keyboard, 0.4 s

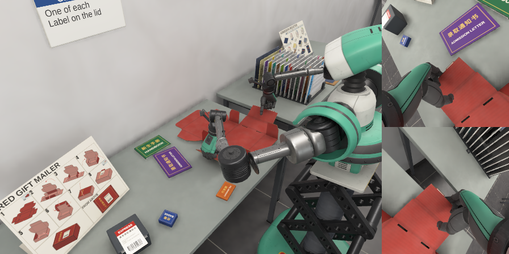R 371 855 1289, -22 90 -37, 49 43 76, 26, tips 15 18 124, 15 75 126, 6 43 74, -10 40 66, -21 40 59. L 59 855 950, 33 91 25, 72 -42 55, 25, tips 15 -19 124, 15 -74 125, 6 -43 75, -10 -40 67, -21 -39 60. Base. Camera 930, -3 59 81, 100 6 0

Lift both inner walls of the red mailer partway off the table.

R> a13 r15 s13 x1 index 0 0 -1 L> d12 r15 w13 x1 index 0 0 1
